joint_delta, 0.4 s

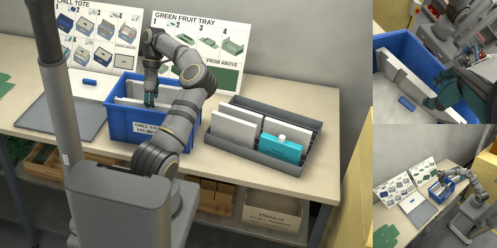R joints 21 60 74 74 -37 103 -131, 446 141 1019, 16 -2 -99, -99 1 -16, 35, tips 13 17 104, 19 64 105, 4 64 105. Torso joints 592. Base. Camera -670 -269 1885, 75 19 -63, 27 -96 2

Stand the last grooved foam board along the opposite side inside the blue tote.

R555455492538583399713500t500499500i500499500m499499501
